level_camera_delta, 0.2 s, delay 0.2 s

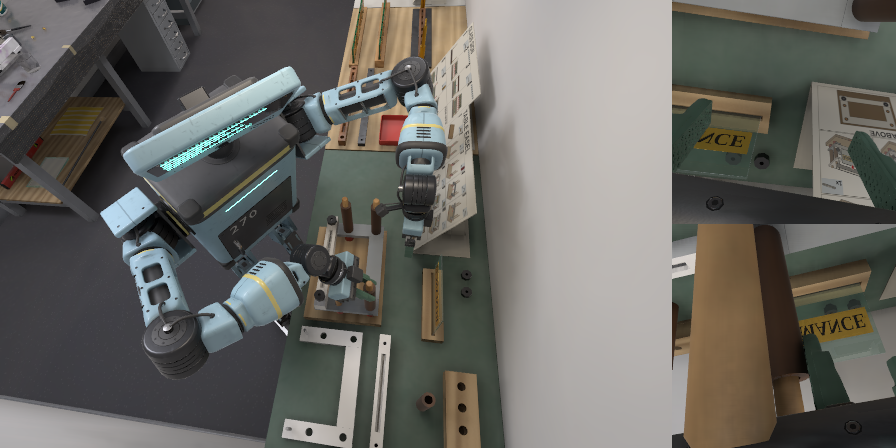R 7 875 331, 64 76 -8, 13 0 99, 31. L 127 872 486, 0 100 0, 22 0 98, 110. Base. Camera 1084, -8 85 52, 100 9 0

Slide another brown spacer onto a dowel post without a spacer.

R500501500500500500515 L500500500 B500500500
